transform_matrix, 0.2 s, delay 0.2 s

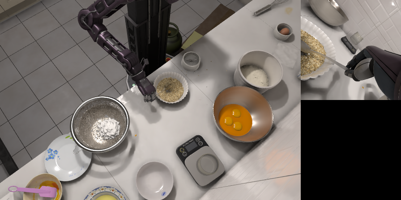R 327 -343 74, 31 -9 -95, 95 3 31, 0, tips 13 34 104, 18 44 105, 3 45 105, -11 39 102, -23 40 92. Camera 666 -632 1106, -30 25 -92, 64 77 0
matrix: -0.005 0.952 0.307 0.327 0.995 0.034 -0.090 -0.343 -0.096 0.305 -0.947 0.074; gripper: 0.000; thumb: 0.013 0.034 0.104; index: 0.018 0.044 0.105; middle: 0.003 0.045 0.105; ring: -0.011 0.039 0.102; little: -0.023 0.040 0.092

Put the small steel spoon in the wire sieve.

matrix: 0.000 1.000 0.009 0.339 1.000 0.000 -0.016 -0.344 -0.016 0.009 -1.000 0.075; thumb: 0.014 0.046 0.099; index: 0.017 0.036 0.102; middle: 0.003 0.041 0.103; ring: -0.011 0.040 0.102
